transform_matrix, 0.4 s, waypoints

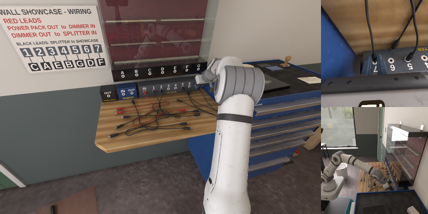R 781 -188 51, 60 7 -80, -12 99 0, 11. Base. Camera 11 140 480, 80 -9 -59, -11 -99 0
matrix: -0.790 -0.121 0.601 0.781 -0.095 0.993 0.074 -0.188 -0.605 0.002 -0.796 0.051; gripper: 0.011
base: 0.000 0.000 0.000

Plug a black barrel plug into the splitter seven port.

matrix: -0.786 -0.121 0.607 0.798 -0.096 0.993 0.074 -0.186 -0.611 0.000 -0.792 0.050; gripper: 0.000
base: -0.001 0.000 0.000
